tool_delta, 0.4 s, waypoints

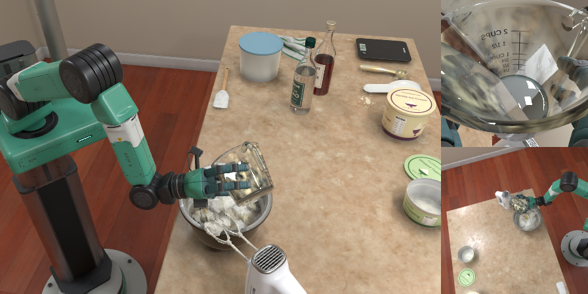R 68 702 663, 95 -28 -13, -30 -76 -57, 94, tips 18 -55 146, 18 55 147, -18 53 148, -18 -51 148. Camera 974, 0 67 74, 100 0 0

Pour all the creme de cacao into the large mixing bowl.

R508502499496507490485t500534497i500451492m500453491r500546491
